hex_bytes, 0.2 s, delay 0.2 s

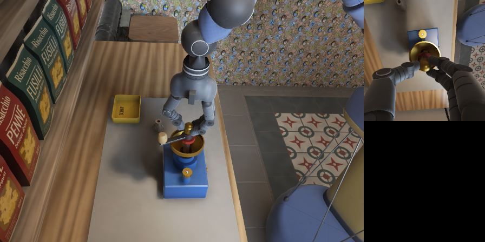R 60 597 559, 0 100 0, 99 0 -12, 13, tips 0 -20 174, 15 16 176, -15 15 176. Camera 843, 5 72 69, 100 -7 0

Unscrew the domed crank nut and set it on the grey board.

7F58068098017FF32AFFF800800800800800800800800800
